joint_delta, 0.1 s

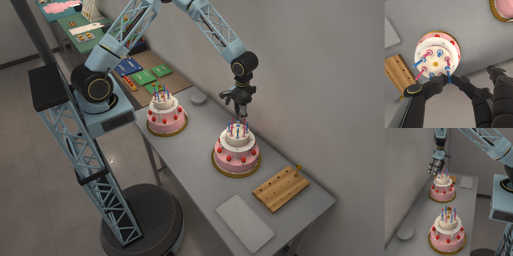R joints -11 52 -58 108 -121 -58 34, 616 -294 287, 3 8 -100, 34 94 8, 2, tips 0 -13 175, 30 95 176, 0 12 177, -30 95 176. Torso joints 766. Camera 20 -992 1075, 32 65 -69, 86 -50 -8

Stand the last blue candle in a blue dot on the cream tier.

R503503504500504503497498t500507497i500500500m500489495r500500500
